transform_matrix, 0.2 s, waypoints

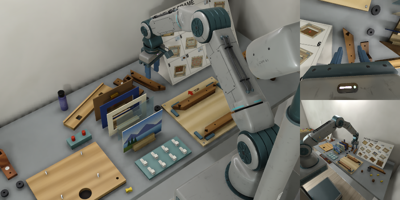R 682 -72 88, -1 0 -100, -29 96 0, 43. Base. Camera -302 644 1224, 55 -40 -73, -58 -81 0
matrix: -0.957 -0.290 -0.009 0.682 -0.290 0.957 0.002 -0.072 0.008 0.004 -1.000 0.088; gripper: 0.043
base: 0.000 0.000 0.000

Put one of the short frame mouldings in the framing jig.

matrix: -0.953 -0.302 -0.001 0.688 -0.302 0.953 0.000 -0.070 0.001 0.000 -1.000 0.080
